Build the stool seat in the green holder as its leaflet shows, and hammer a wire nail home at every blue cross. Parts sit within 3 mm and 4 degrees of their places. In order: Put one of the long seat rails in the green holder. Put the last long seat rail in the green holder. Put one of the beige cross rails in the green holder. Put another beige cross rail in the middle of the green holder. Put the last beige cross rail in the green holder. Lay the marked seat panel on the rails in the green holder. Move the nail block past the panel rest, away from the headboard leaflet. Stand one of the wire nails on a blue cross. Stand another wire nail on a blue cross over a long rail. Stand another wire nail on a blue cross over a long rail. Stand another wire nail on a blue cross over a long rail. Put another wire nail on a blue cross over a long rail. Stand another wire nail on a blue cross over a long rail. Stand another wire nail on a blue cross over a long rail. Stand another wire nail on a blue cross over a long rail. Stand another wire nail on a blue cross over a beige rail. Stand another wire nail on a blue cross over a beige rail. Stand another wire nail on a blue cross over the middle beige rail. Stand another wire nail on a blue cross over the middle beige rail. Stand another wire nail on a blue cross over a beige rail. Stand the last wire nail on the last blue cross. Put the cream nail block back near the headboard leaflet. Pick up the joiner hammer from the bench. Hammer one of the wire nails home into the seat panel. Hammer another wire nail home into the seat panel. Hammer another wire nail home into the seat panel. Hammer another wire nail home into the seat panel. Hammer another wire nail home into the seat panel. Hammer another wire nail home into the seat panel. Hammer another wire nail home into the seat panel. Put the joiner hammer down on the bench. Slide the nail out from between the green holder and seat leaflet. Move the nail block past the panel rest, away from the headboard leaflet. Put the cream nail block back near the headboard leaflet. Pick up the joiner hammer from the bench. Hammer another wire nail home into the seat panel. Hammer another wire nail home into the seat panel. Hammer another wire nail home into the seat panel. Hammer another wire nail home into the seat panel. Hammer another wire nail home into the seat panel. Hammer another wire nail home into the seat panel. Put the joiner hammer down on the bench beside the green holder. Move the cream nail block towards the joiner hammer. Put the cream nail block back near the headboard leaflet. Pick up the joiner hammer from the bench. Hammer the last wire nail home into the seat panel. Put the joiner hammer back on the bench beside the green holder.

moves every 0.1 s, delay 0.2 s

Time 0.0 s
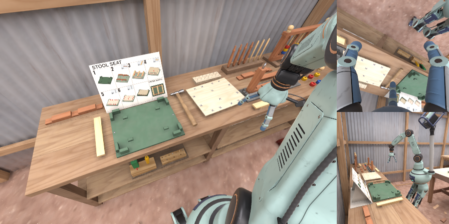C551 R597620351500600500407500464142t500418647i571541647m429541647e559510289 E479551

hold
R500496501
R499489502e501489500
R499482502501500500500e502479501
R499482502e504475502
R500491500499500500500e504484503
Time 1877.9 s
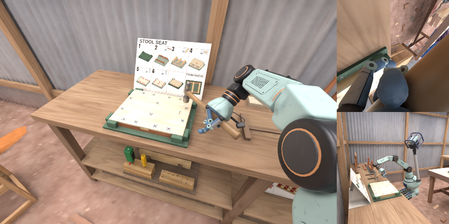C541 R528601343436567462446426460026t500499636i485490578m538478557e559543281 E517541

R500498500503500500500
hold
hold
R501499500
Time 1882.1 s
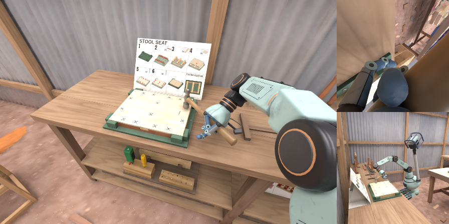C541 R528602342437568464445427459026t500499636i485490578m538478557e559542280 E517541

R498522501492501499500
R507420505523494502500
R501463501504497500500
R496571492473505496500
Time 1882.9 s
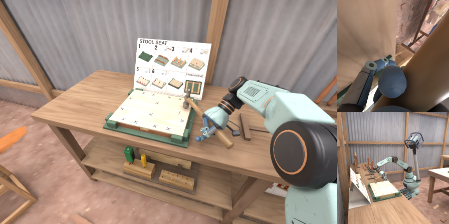C541 R527609342436567462443426465026t500499636i485490577m539478559e559544281 E517541

R495590494469507496500
R499523503492502499500
R505457504510497500500i528523444
R501461505503497501500
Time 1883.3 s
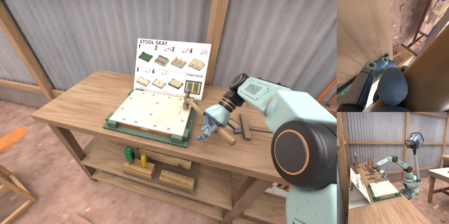C541 R526610342436565459444424468026t500499636i485490577m539477561e559547283 E517541

R501488501498499500500
R500503500496500500500
R500504500498500500500
R500502499499500500500
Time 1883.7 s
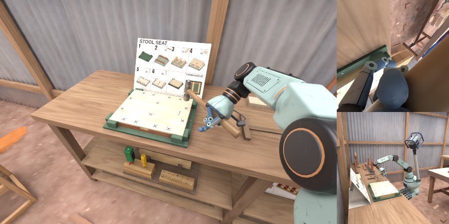C541 R528599343437568464445427459026t500499636i485490578m538478557e559542280 E517541

hold
hold
hold
R500498501503500500500
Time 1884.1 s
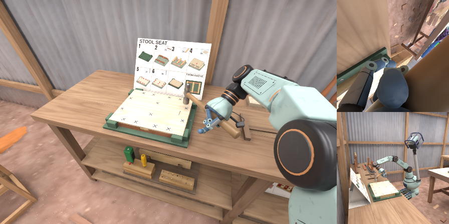C541 R528600343437567461444426463026t500499636i485490578m538478557e559545282 E517541

hold
hold
R501488499503501499500
R502479497503502497500
R505483490504504490500
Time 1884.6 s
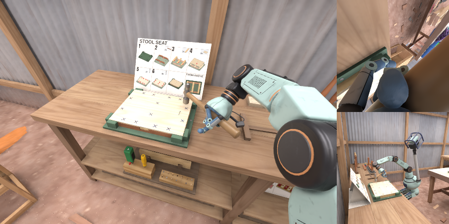C541 R528600343437567461444426463026t500499636i485490578m538478557e559545282 E517541

R507493483504506483500
R509498478505508479500
R510500478505508478500
R510501478505508477500
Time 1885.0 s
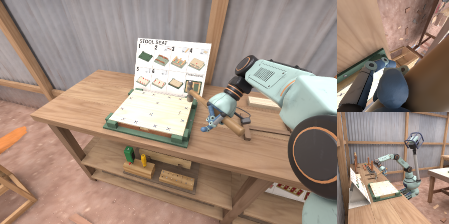C541 R530595339445576466432435465026t500499636i485490578m538478557e558535275 E517541

R509502478505509477500
R509502478505509477500
R509503478505508476500
R508506479505508476500
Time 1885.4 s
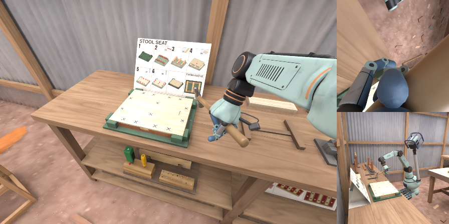C541 R535597329470592475410463475026t500499636i485490578m538478557e554522260 E517541

R507510479504508477500
R506514479504508477500
R505518480505509476500
R504520480505509476500
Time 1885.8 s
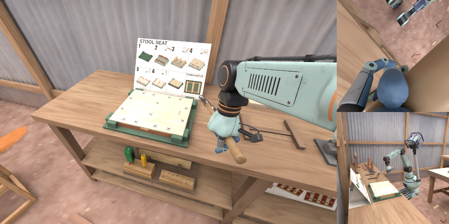C541 R539600320500598480401497487026t500499636i485490578m538478557e552516249 E517541

R503521480504508477500
R504522480504508477500
R504522480504509477500
R504520482504508479500i528523443
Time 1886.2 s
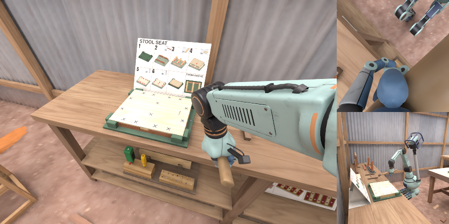C541 R542610311532593482405532501026t500499636i485490578m538478557e548515248 E517541

R503519484503507481500
R502520488503505487500
R501521493502503492500
R501520497
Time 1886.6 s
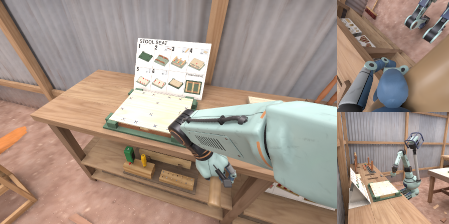C541 R545619303556580479421559513026t500499636i485490578m538478557e543518254 E517541

R500517500
R499509500
R499502500503500500500
hold
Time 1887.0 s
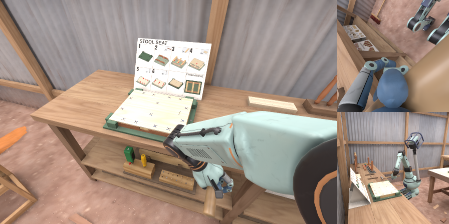C541 R546628301562576478426565515026t500499636i485490578m538478557e540522259 E517541

hold
hold
R500500500
R500502500
R500504500
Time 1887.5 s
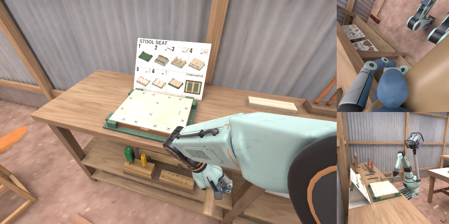C541 R546629301561576478425565515026t500499636i485490578m538478557e540522260 E517541

R500504500
R500504500
R499504500
R499504500
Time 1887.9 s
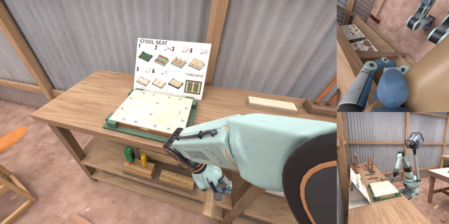C541 R546630301561576478426565515026t500499636i485490578m538478557e539523261 E517541

R500504500
R500504500
R500505500i529523443
R500505500
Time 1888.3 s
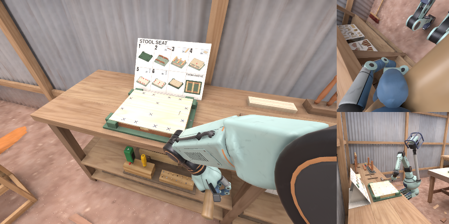C541 R546633301562576478426565515026t500499636i485490578m538478558e539524262 E517541

R500497500
hold
hold
hold
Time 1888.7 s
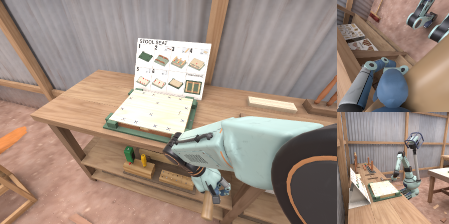C541 R546634301562576480426565517026t500499636i485490578m538478557e539524262 E517541

hold
hold
R500501500
R500502500
R499502500
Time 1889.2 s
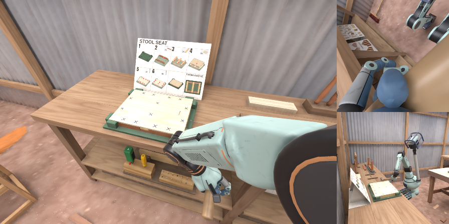C541 R546633301562576479426565516026t500499636i485490578m538478558e539524262 E517541

R499502500
R500502500
hold
hold
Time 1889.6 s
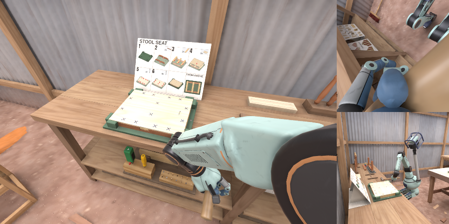C541 R546634301562576480426565517026t500499636i485490578m538478558e538524262 E517541

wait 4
R500501500497500501500t500497503i507507451m473516470
Rt500479511i489495474m490506495
Rt500450516i490494522m489506542
Rt500434509i526513563m458523583
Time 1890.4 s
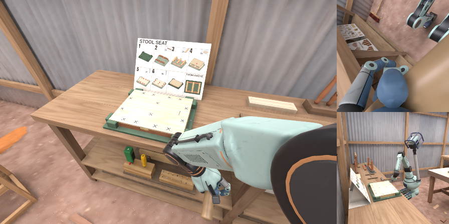C541 R546634301562576479426565517027t500499637i484490578m538478558e538524263 E517541

R500501500498500501500t500447501i584547564m406554588
Rt500469496i593552541m403557563
Rt500484496i571537508
Ri535517494m465522497
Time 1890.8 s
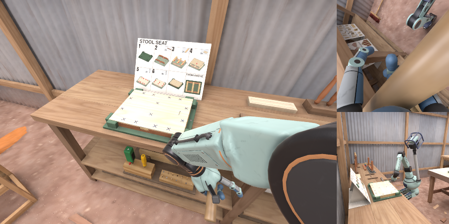C541 R546634301562575479426565516041t500436651i498504639m513490629e538525263 E517541

Rt500494497i513505495m481512493
R497495501t500496498m488507495
R490488504t500497499
R483481506t500499500
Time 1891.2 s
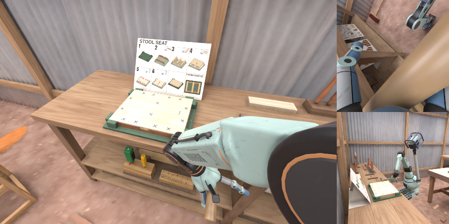C541 R546634301562576478426565515137t500420648i568540648m439535651e538525263 E517541

R478476508
R476473509
R475472509
R480471508501500503500
